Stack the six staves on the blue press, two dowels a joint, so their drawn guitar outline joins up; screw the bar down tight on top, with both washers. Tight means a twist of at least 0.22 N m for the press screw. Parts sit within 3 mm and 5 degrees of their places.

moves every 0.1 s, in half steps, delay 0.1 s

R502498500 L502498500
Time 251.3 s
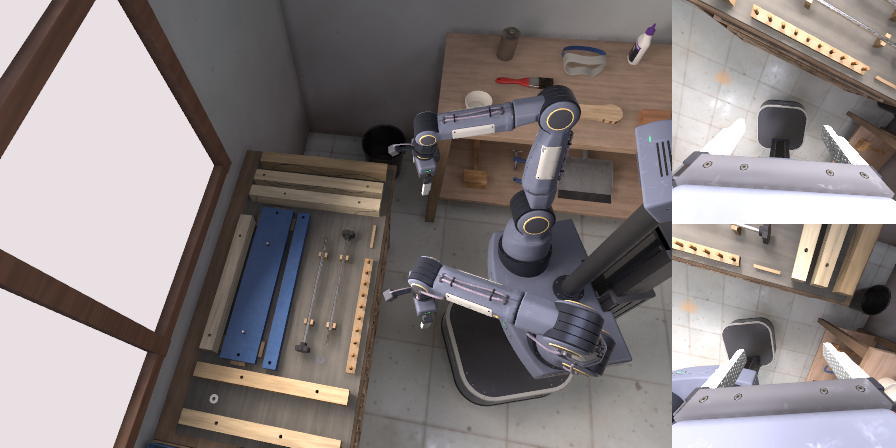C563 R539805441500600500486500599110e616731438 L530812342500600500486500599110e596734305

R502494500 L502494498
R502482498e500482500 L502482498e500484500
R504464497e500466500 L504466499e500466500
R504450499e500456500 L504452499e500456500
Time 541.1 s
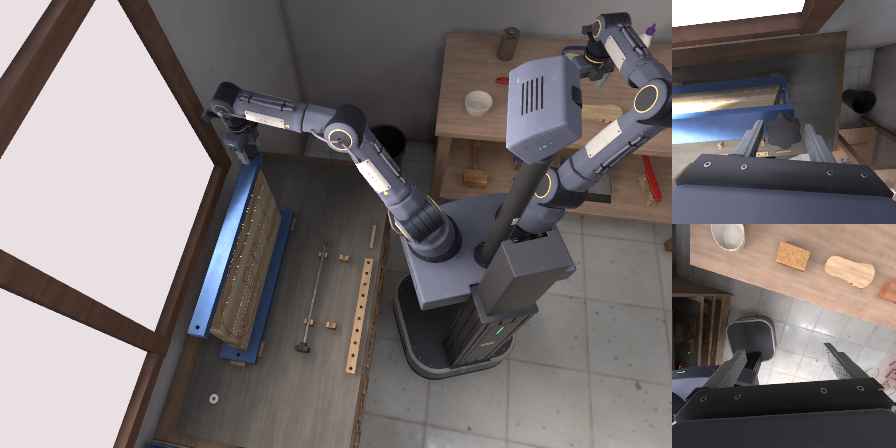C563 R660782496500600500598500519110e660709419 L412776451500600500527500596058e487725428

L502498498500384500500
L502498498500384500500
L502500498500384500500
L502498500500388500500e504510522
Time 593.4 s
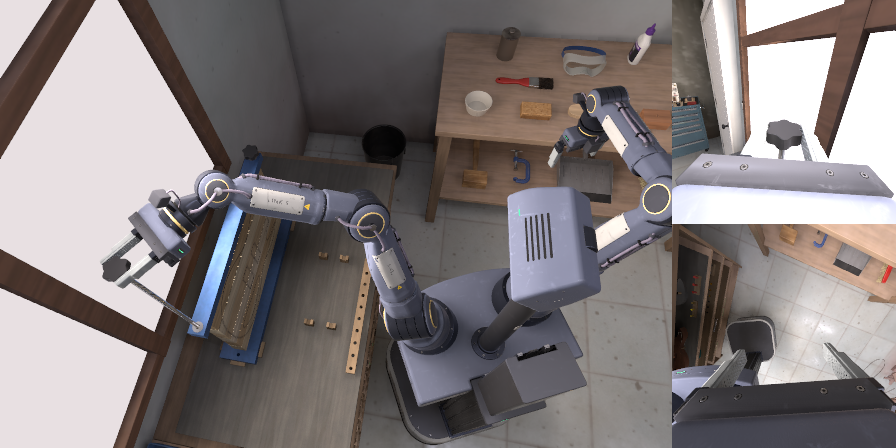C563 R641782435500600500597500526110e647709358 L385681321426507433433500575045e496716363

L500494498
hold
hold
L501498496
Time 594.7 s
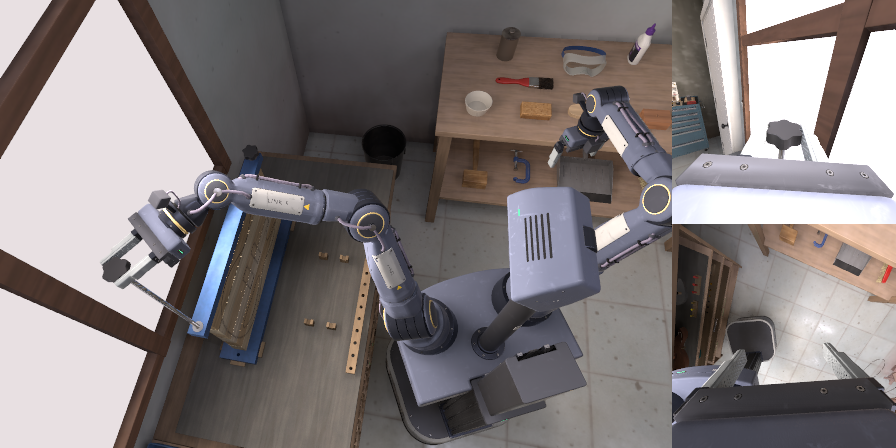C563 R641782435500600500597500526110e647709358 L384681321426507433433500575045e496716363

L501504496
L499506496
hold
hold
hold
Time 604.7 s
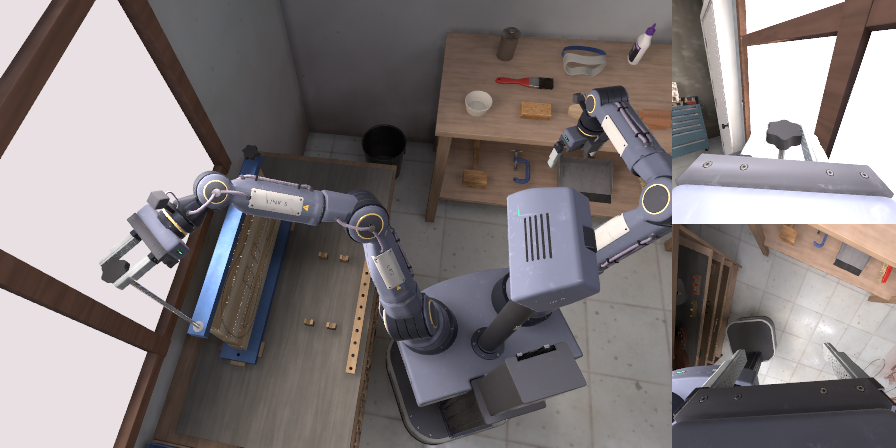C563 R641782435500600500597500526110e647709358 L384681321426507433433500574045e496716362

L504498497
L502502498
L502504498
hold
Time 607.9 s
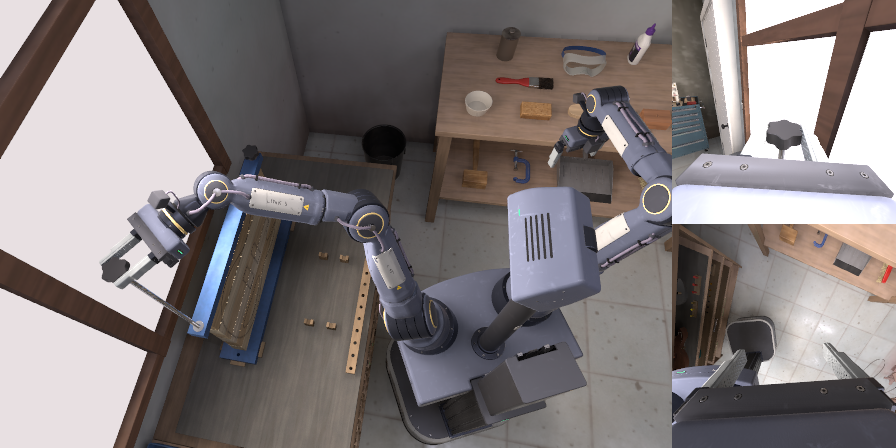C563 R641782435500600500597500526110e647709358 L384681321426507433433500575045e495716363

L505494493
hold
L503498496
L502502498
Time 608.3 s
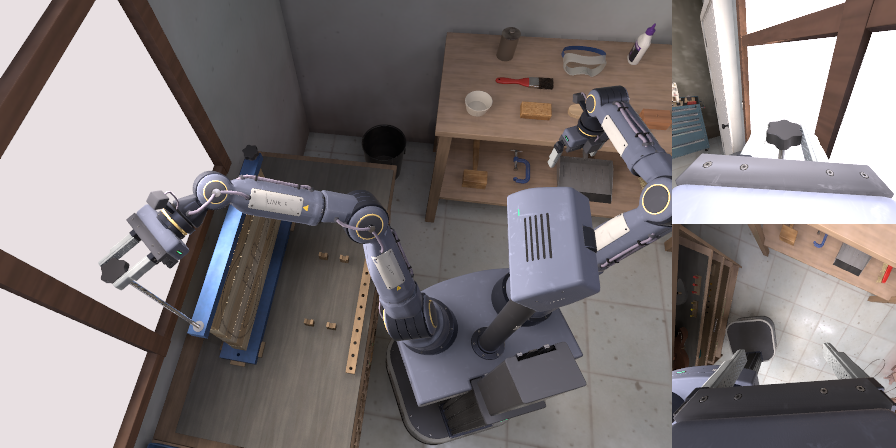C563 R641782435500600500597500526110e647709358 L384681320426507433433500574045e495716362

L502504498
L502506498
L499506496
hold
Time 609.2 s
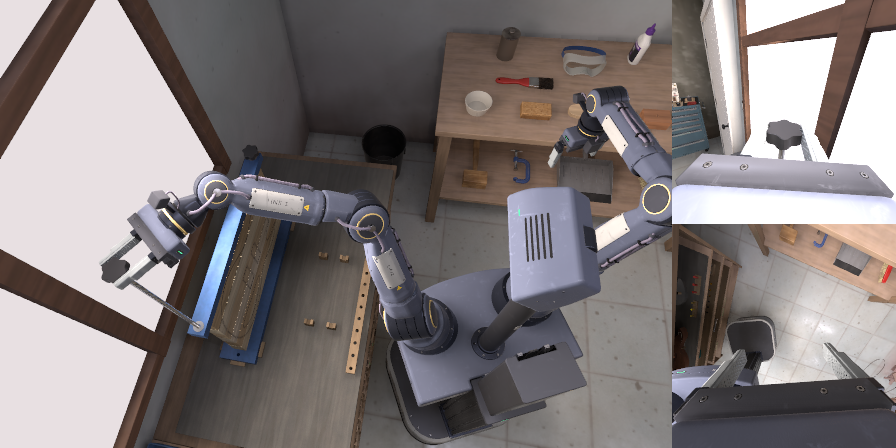C563 R641782435500600500597500526110e647709358 L384681321426507433433500574045e495716362

hold
hold
L502502498
L502504498
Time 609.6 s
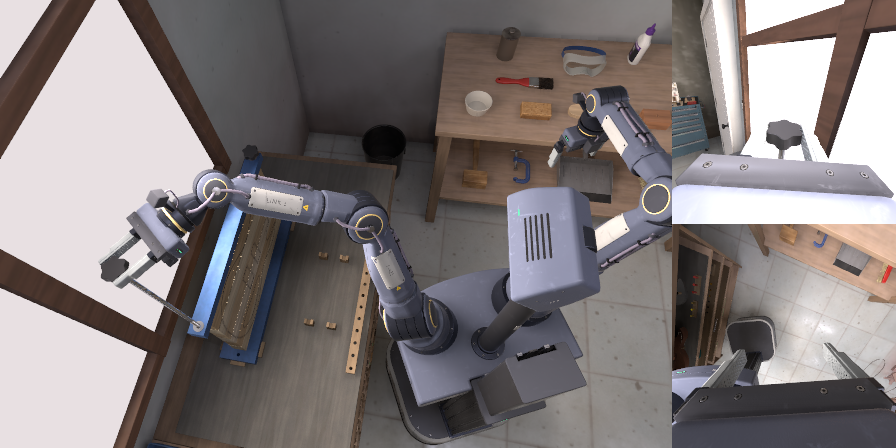C563 R641782435500600500597500526110e647709358 L384680321426507433433500574045e495716362

hold
L504500497
hold
hold
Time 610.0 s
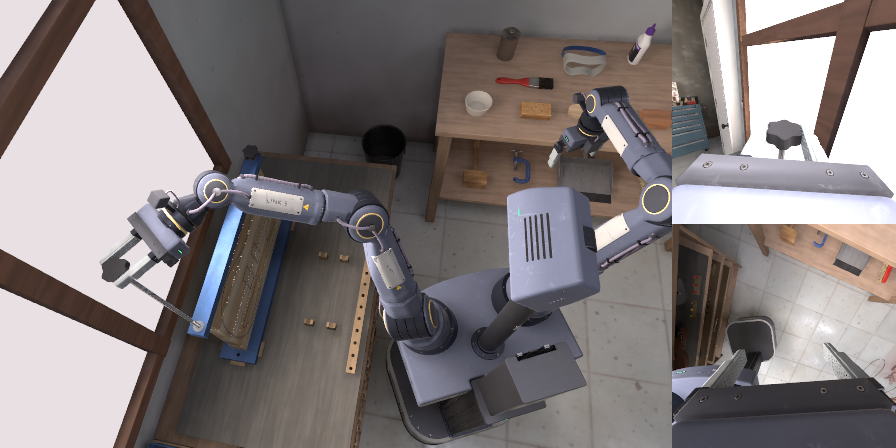C563 R641782435500600500597500526110e647709358 L384681321426507433433500574045e496716363

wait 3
L501500496
L501502496
L501504496
L500506498
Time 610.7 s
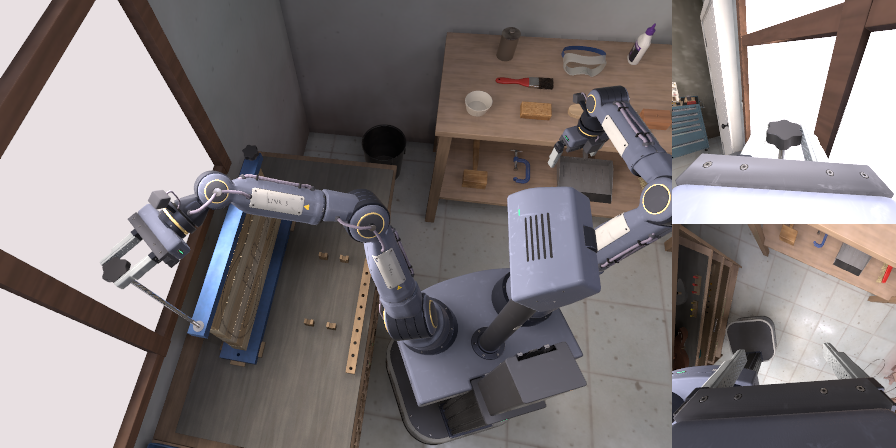C563 R641782435500600500597500526110e647709358 L384681321426507433433500575045e496716363

hold
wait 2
L499502494
L499496494
L499496494
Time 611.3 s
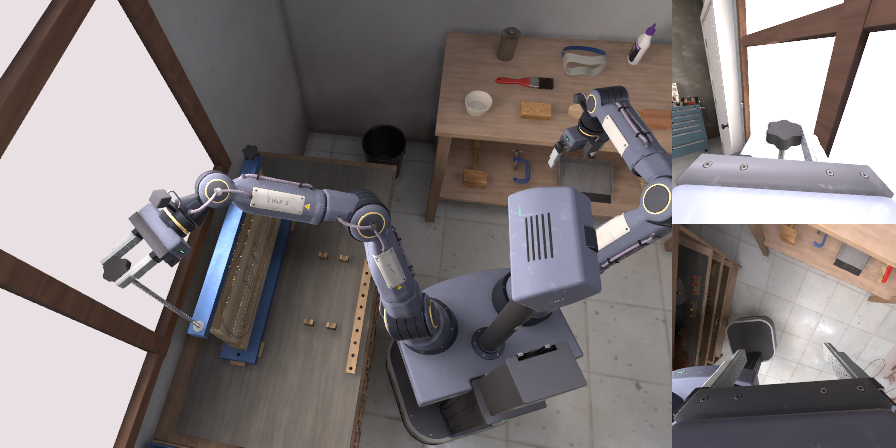C563 R641783435500600500597500526110e647709358 L385681321426507433433500575045e496716363

hold
L501496496
hold
L501500496
L503504496
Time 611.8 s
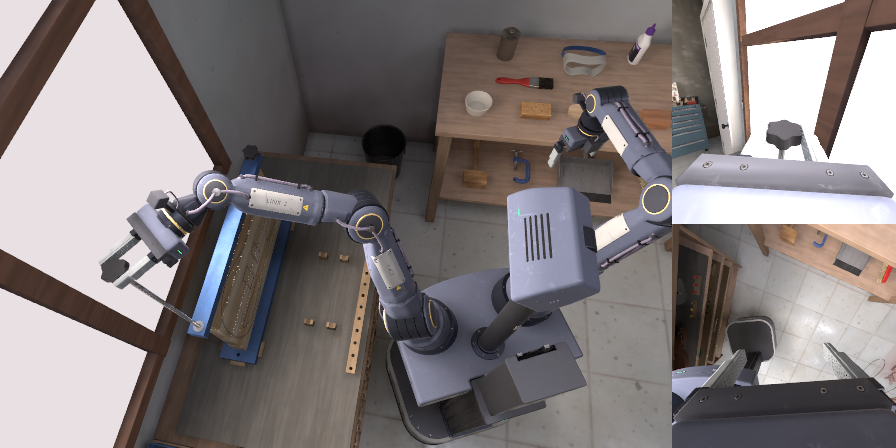C563 R641782435500600500597500526110e647709358 L384681321426507433433500574045e495716362

hold
hold
hold
hold
L499498496
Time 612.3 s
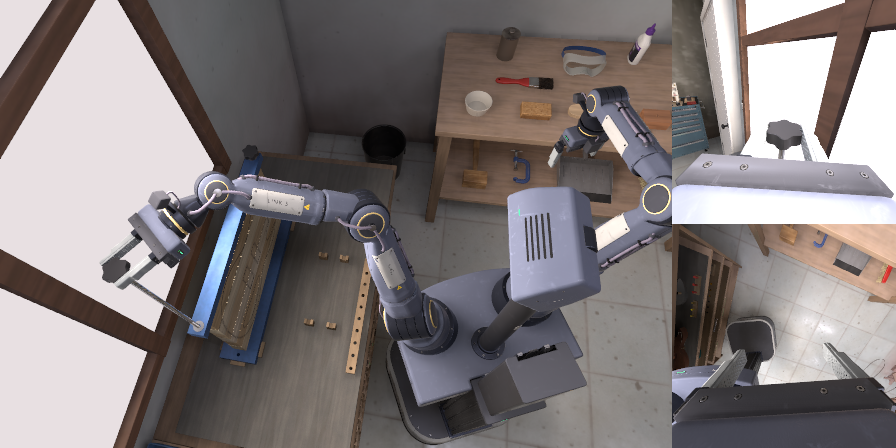C563 R641782435500600500597500526110e647709358 L384681321426507433433500575045e496716363

L499496496
L500494498
L500496500
hold
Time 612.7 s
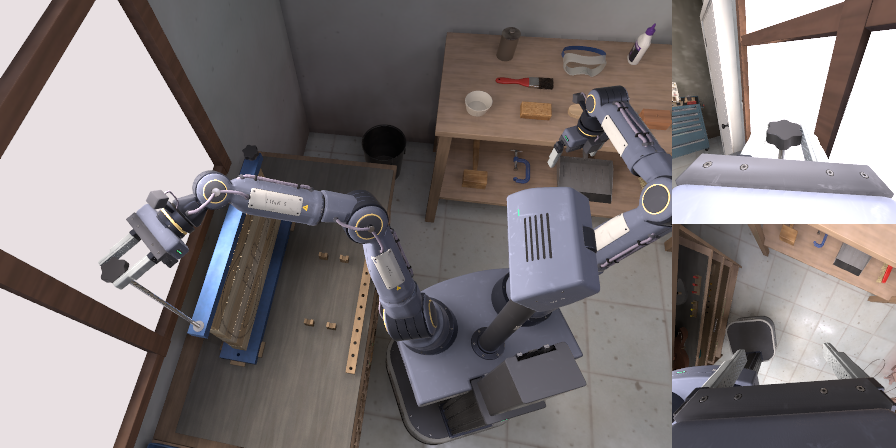C563 R641782435500600500597500526110e647709358 L384681321426507433433500574045e495716362

hold
L501500496
L501502496
L502502498
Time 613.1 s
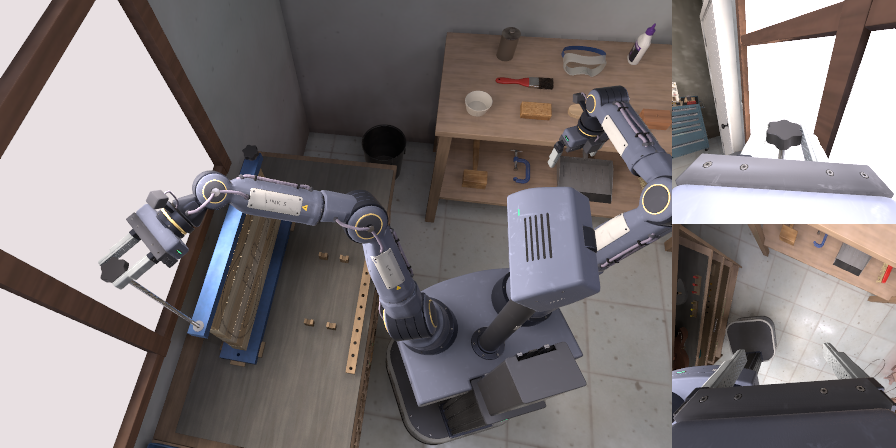C563 R641782435500600500597500526110e647709358 L384681321426507433433500574045e495716362

hold
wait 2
L501498496
L501496496
L501494494
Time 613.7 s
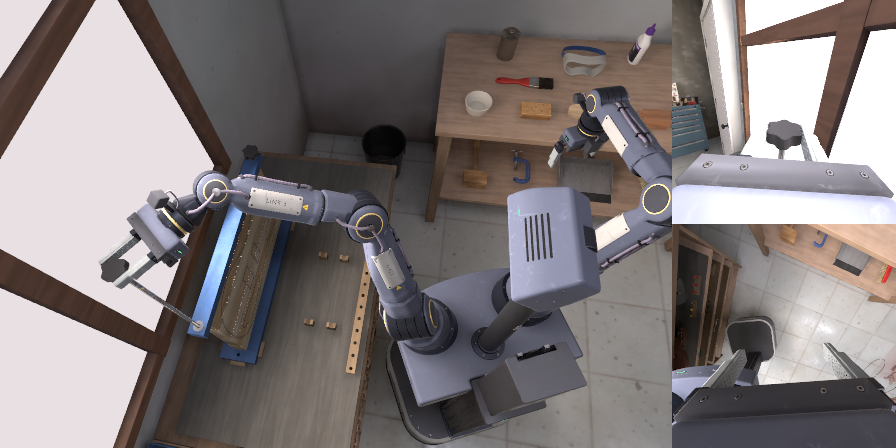C563 R641782435500600500597500526110e647709358 L384681321426507433433500574044e495716363

L503494492
L503496494
hold
L502502498
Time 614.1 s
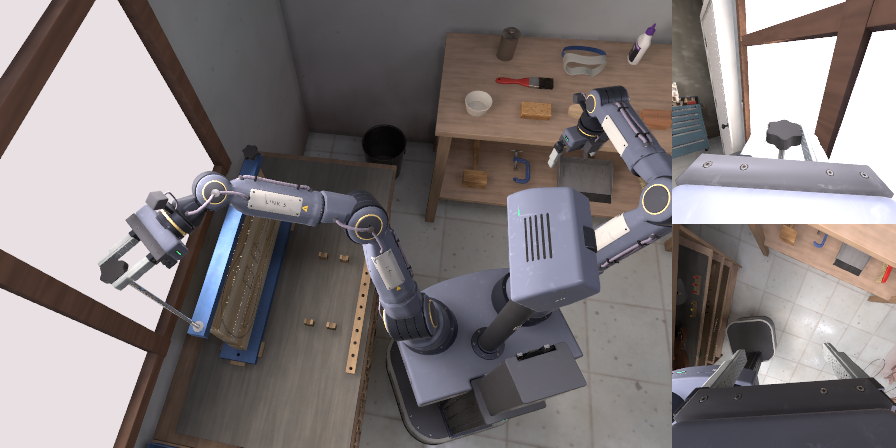C563 R641782435500600500597500526110e647709358 L384681320426507433433500574044e495716362

L502504498
hold
hold
hold
L504502497
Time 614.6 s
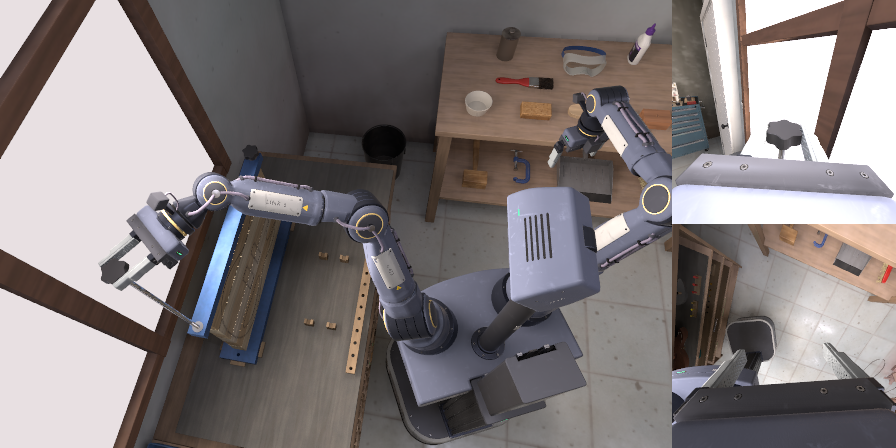C563 R641782435500600500597500526110e647709358 L384682320426507433433500574045e495716363

L502504498
L502502498
hold
hold
L504500497
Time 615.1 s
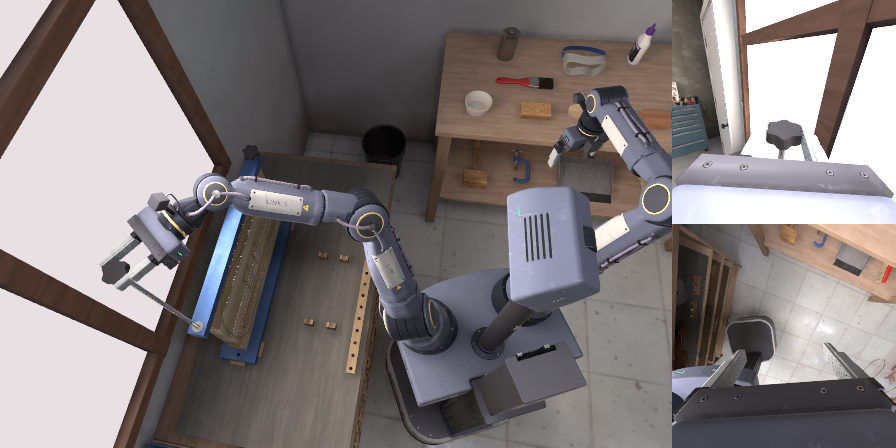C563 R641782435500600500597500526110e647709358 L384683320426507433433500574045e496716363

L504504497
L502510498
L501516496
L503522496
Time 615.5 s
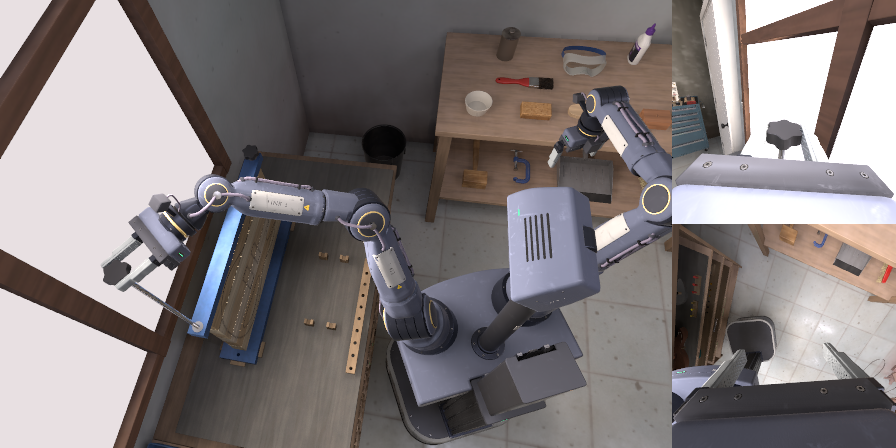C563 R641782435500600500597500526110e647709358 L384684321426507433433500575044e496716364

L504524497
L502526500
L502528498
L503530496
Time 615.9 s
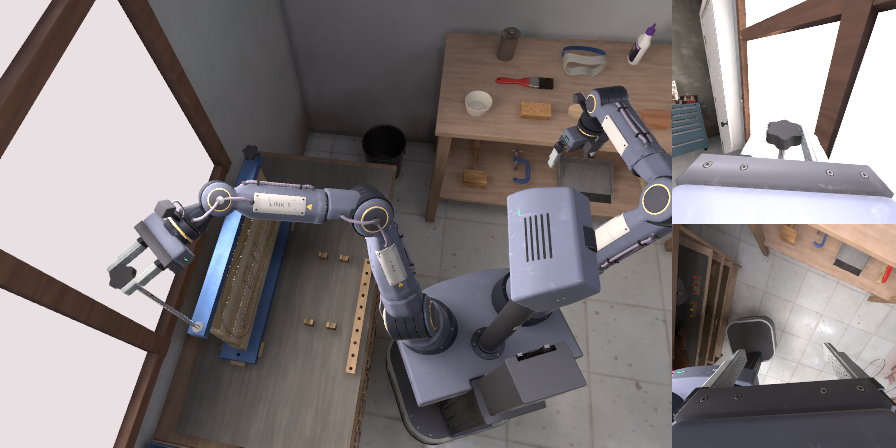C563 R641782435500600500597500526110e647709358 L384689321426507434433500575044e498717367

L504530497
L504532497
L504536497
L502538498
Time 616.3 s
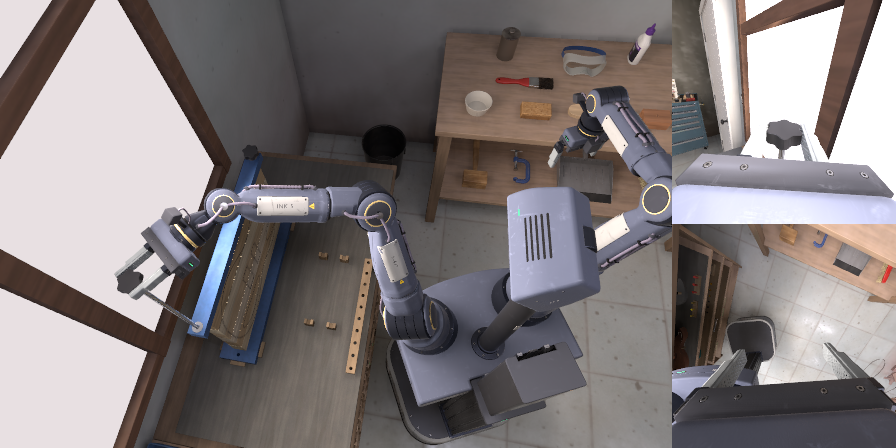C563 R641782435500600500597500526110e647709358 L384697320426507433433500575044e501719372

L502540498
L504542497
L504544497
L504546497
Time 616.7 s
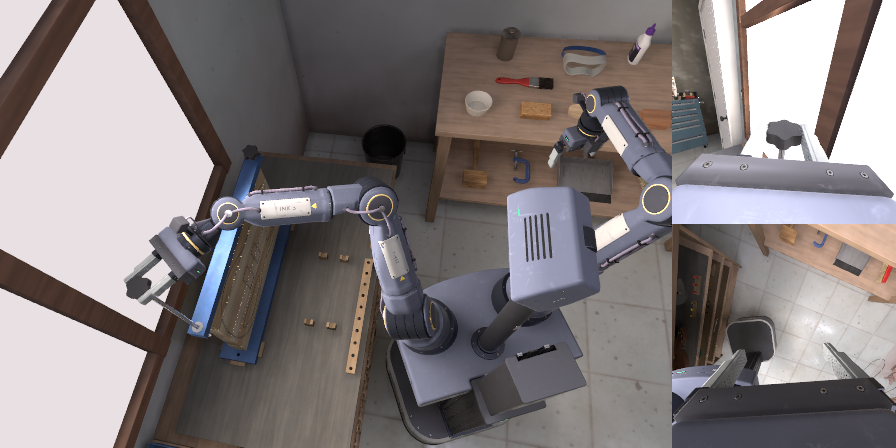C563 R641782435500600500597500526110e647709358 L384705320426507433433500575044e501722375

L501548496
L501552496
L502554498
L504554499
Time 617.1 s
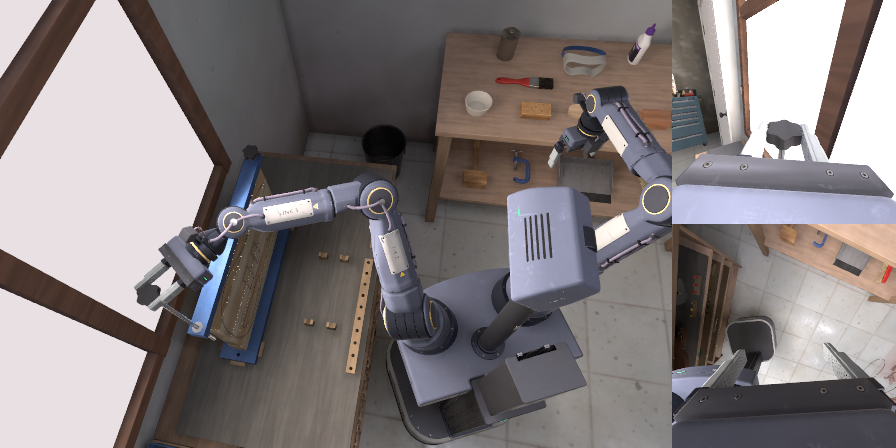C563 R641782435500600500597500526110e647709358 L384715320426507433433500575044e501726380

L504558497
L504560497
L502562498
L502564498
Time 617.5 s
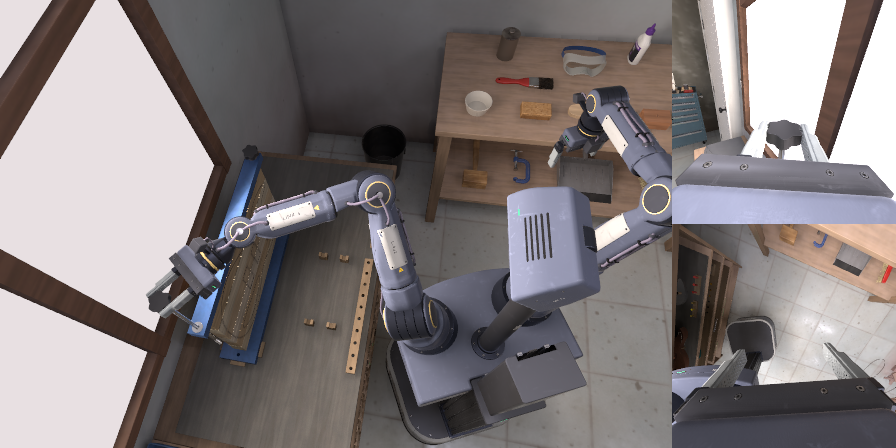C563 R641782435500600500597500526110e647709358 L384728320426507434433500575044e501732387

L504564497
L504564497
L504564497
L502562498
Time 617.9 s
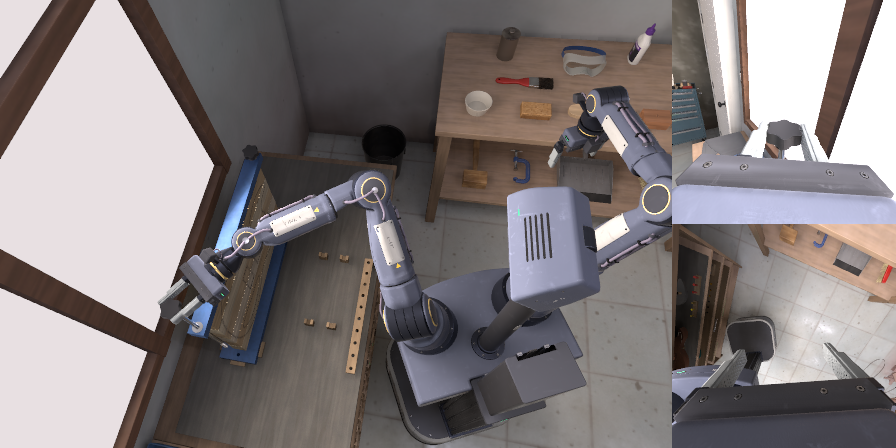C563 R641782435500600500597500526110e647709358 L384742321426506434433500575044e498741393

L504564497
L504560497500500500500
L504554497
L502544498
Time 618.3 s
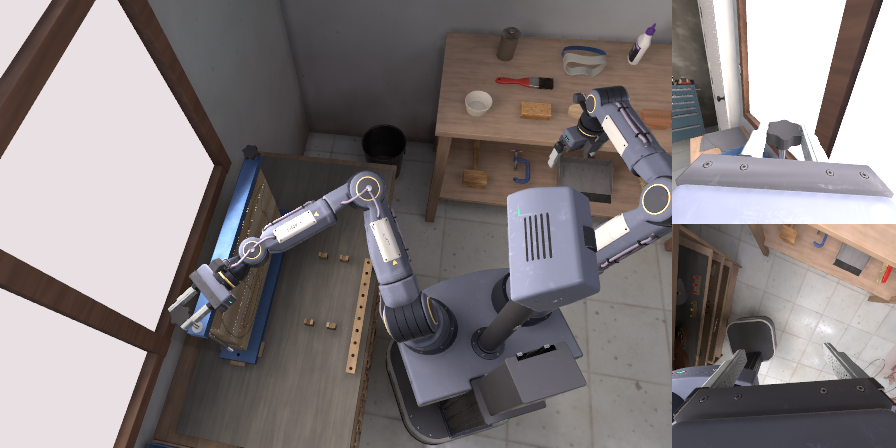C563 R641782435500600500597500526110e647709358 L384755321425506434433500575044e496751399

L502540498
L501532496
L502526498
L504520497
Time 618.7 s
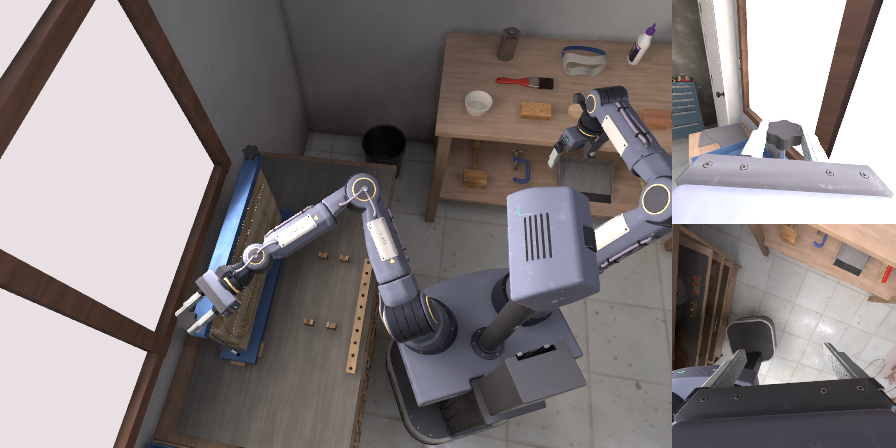C563 R641782435500600500597500526110e647709358 L384764320425506434434500575044e494758401

L504516497
L502512498
L502508498
L502506498
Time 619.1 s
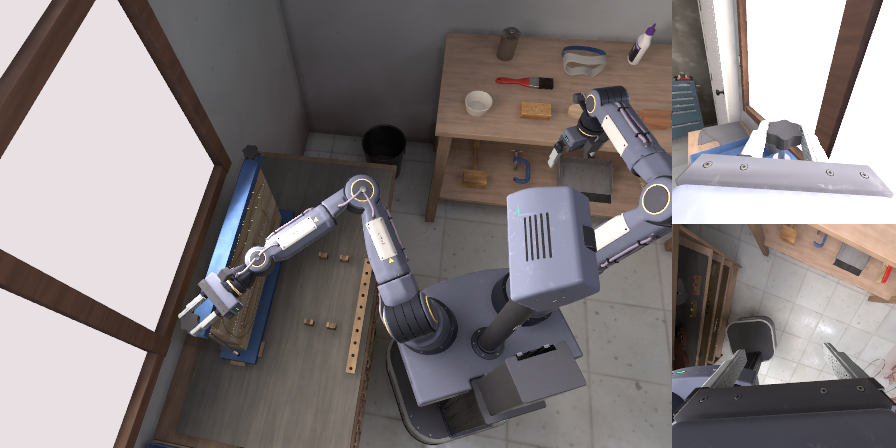C563 R641782435500600500597500526110e647709358 L384768321425507434434500575044e493761402

L502504498
hold
hold
hold
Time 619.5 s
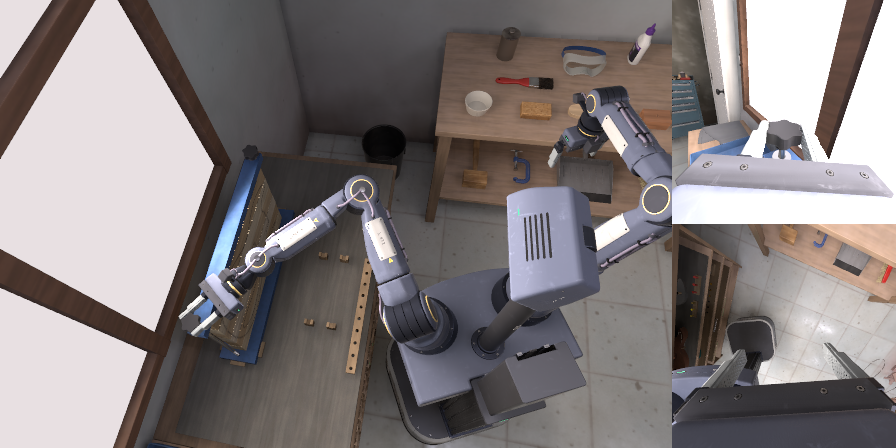C563 R641782435500600500597500526110e647709358 L384770320426507434433500575044e493762403

L502500498
L501504496
L501506496
L502504498
L502504498
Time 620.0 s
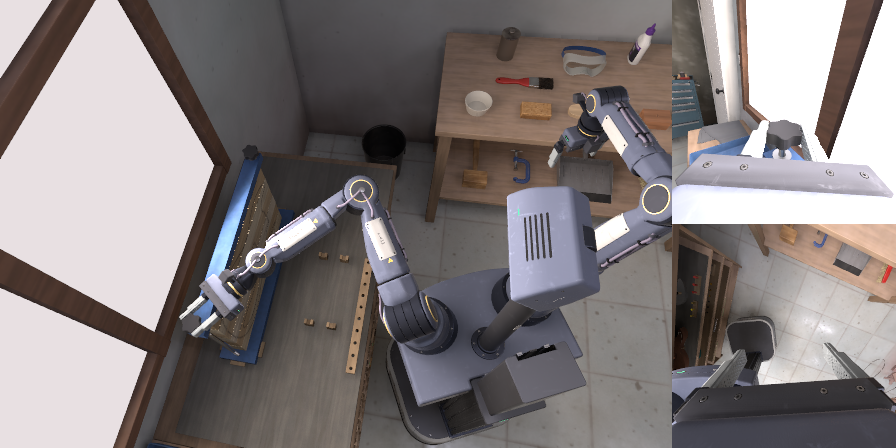C563 R641782435500600500597500526110e647709358 L384771320425507434434500575044e493763403

L502504498
hold
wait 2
L502500498
L502502498
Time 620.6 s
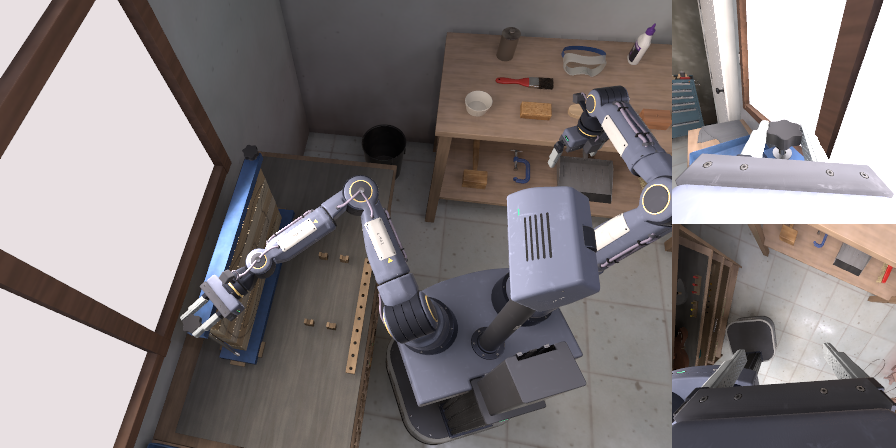C563 R641782435500600500597500526110e647709358 L384772320425507434433500575044e493764403

hold
hold
hold
L502502498
L504506497500500500518
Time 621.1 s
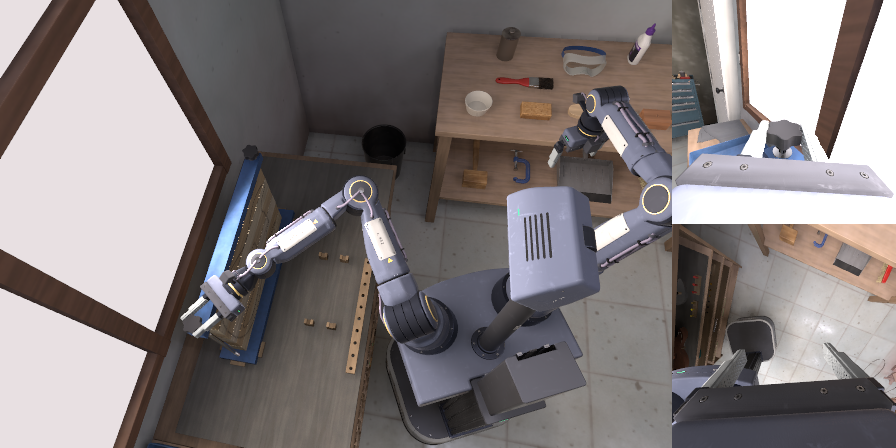C563 R641782435500600500597500526110e647709358 L384772320426507434433500575044e493765403

hold
hold
hold
hold
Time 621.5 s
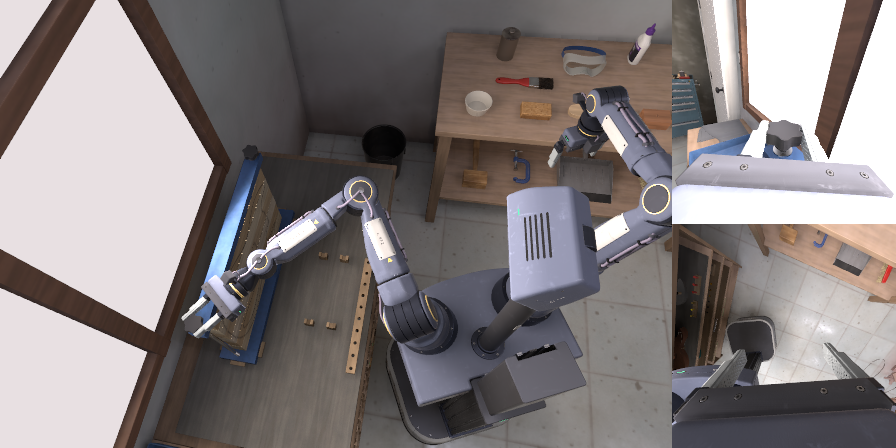C563 R641782435500600500597500526110e647709358 L385773321425507434434500575045e493766403

hold
hold
hold
hold
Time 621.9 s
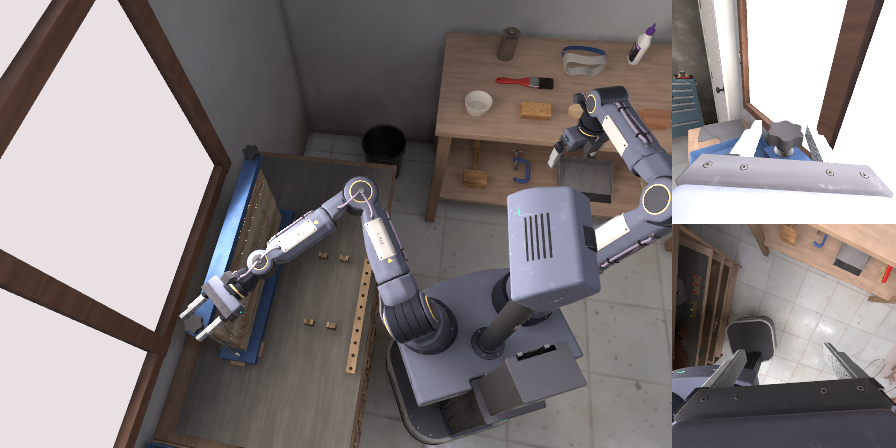C563 R641782435500600500597500526110e647709358 L385773320426507434433500575062e493765403

L500502500507500493500
L500502498514500484500
L501502496521500477500
L502506498525500473500
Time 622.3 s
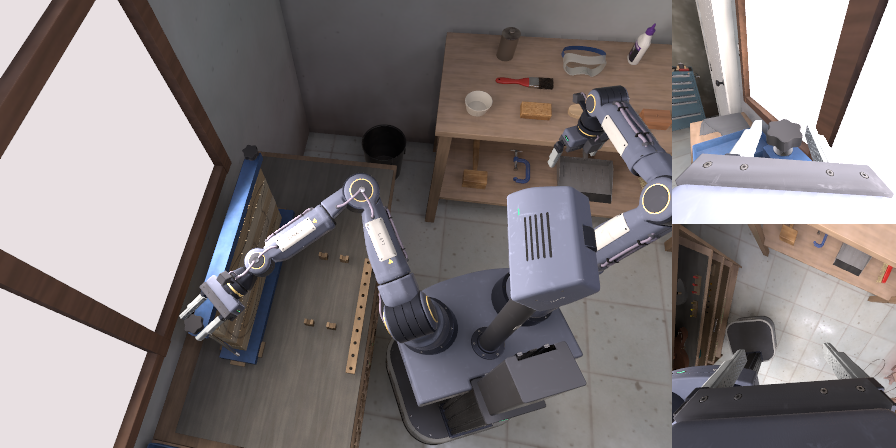C563 R641782435500600500597500526110e647709358 L385774320426516434433500575062e493758401

L500506498528500470500
L500504498528500470500e503380397
L502504498528500470500
L502504500526500470500
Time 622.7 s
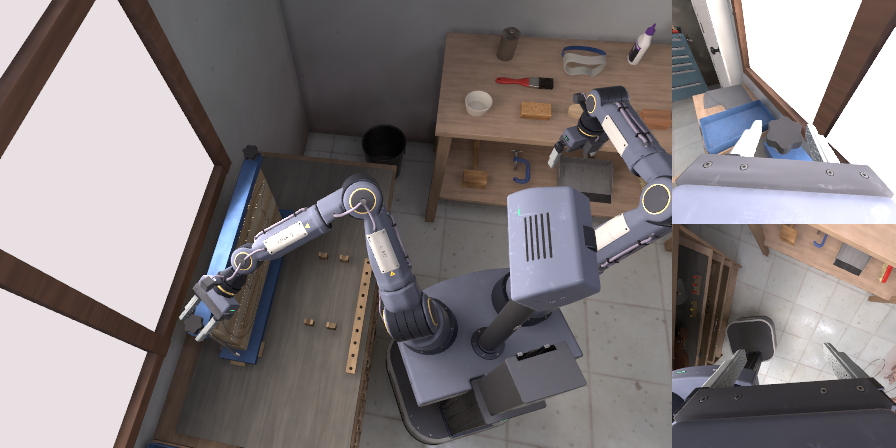C563 R641782435500600500597500526110e647709358 L385775320433544440433499574062e495731383

L502504500526500470500
L502504500526500470500
L504504499526500470500
L504502499528500470500
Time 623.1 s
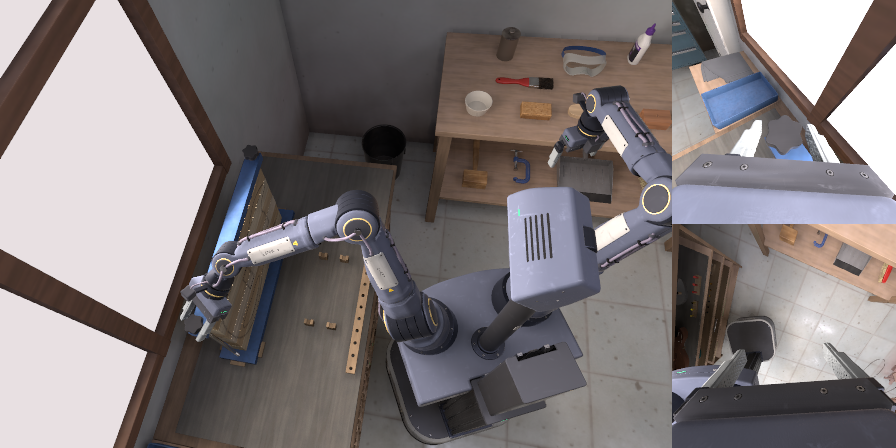C563 R641782435500600500597500526110e647709358 L385776321445568451433500574062e492717363

L504500499528500470500
L504500499528500470500
L504500503528502470500
L506498503526502470500
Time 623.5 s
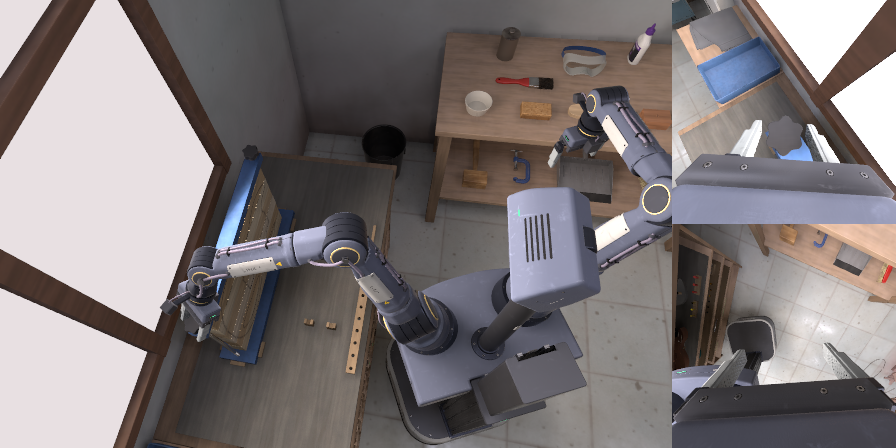C563 R641782435500600500597500526110e647709358 L386777321463586466433500574062e486715348

L506498501526500470500
L506500501528500470500
L506500501528500470500
L506498501526500470500
